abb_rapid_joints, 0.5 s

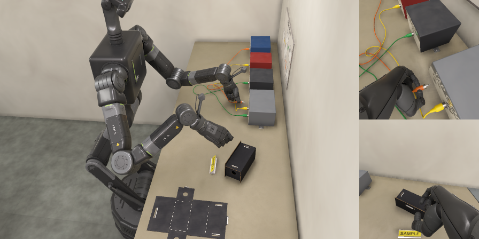R joints 20 46 -6 120 44 -82 55, 470 -289 173, 14 40 -91, 94 -34 0, 12, tips 17 28 106, 18 66 107, 6 44 74, -10 40 66, -21 39 60. L joints 31 7 -20 87 1 -98 118, 555 167 23, 38 -44 -81, -3 -88 47, 1, tips 18 -36 106, 18 -57 108, 6 -45 62, -10 -43 56, -22 -42 51. Torso joints 373. Base. Camera 505 -1314 1112, -15 76 -63, 99 14 -7
T_ROB_R: MoveAbsJ [20.0,46.2,-6.2,119.6,44.1,-82.0,55.4], vmax, fine, tool0;
T_ROB_R: g_MoveTo 11.8;
T_ROB_R: Set_thumb [17.4,28.0,106.1];
T_ROB_R: Set_index [17.6,65.9,107.4];
T_ROB_R: Set_middle [6.0,43.7,74.3];
T_ROB_R: Set_ring [-9.9,40.4,65.9];
T_ROB_R: Set_little [-21.5,39.1,59.5];
T_ROB_L: MoveAbsJ [31.1,7.5,-20.4,86.6,1.3,-98.4,117.7], vmax, fine, tool0;
T_ROB_L: g_MoveTo 0.7;
T_ROB_L: Set_thumb [17.8,-35.6,106.1];
T_ROB_L: Set_index [18.4,-57.3,107.6];
T_ROB_L: Set_middle [6.2,-45.2,62.4];
T_ROB_L: Set_ring [-10.2,-43.2,56.3];
T_ROB_L: Set_little [-22.0,-41.9,50.9];
Set_torso [372.6];
Set_base [0.0,0.0,0.0];

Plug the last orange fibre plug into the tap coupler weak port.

T_ROB_R: MoveAbsJ [20.0,46.2,-6.2,119.6,44.0,-82.0,55.4], vmax, fine, tool0;
T_ROB_R: Set_thumb [17.3,27.9,106.2];
T_ROB_R: Set_index [17.7,65.8,107.3];
T_ROB_R: Set_middle [6.0,43.7,74.4];
T_ROB_R: Set_ring [-9.9,40.0,65.9];
T_ROB_R: Set_little [-20.6,39.0,59.2];
T_ROB_L: MoveAbsJ [32.9,7.7,-20.6,84.1,2.4,-98.5,117.5], vmax, fine, tool0;
T_ROB_L: g_MoveTo 0.0;
T_ROB_L: Set_thumb [18.9,-49.4,98.2];
T_ROB_L: Set_index [21.5,-44.2,99.5];
T_ROB_L: Set_middle [6.2,-45.3,62.3];
T_ROB_L: Set_ring [-10.3,-43.3,56.9];
T_ROB_L: Set_little [-21.5,-41.7,51.4];
